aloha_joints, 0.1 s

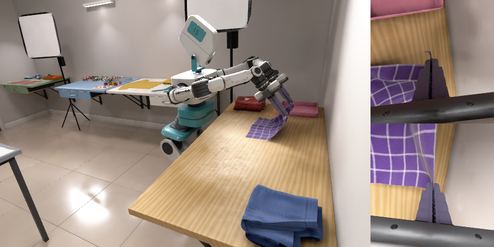R joints 109 30 -95 89 -105 73 -32, 641 -117 933, 62 6 -78, 78 6 62, 2. L joints 110 34 -97 97 -108 76 159, 619 146 917, 62 2 -78, 78 4 62, 2. Torso joints 188. Base. Camera 862 -1292 1369, -54 75 -38, 83 56 -8
[1.923, 0.593, -1.699, 1.696, -1.890, 1.323, 2.776, 0.02, 1.910, 0.522, -1.656, 1.557, -1.831, 1.274, -0.555, 0.01, 0.188, 0.000, 0.000, 0.000]

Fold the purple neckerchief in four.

[1.924, 0.595, -1.699, 1.704, -1.891, 1.326, 2.782, 0.02, 1.911, 0.530, -1.656, 1.572, -1.832, 1.277, -0.548, 0.01, 0.188, 0.000, 0.000, 0.000]
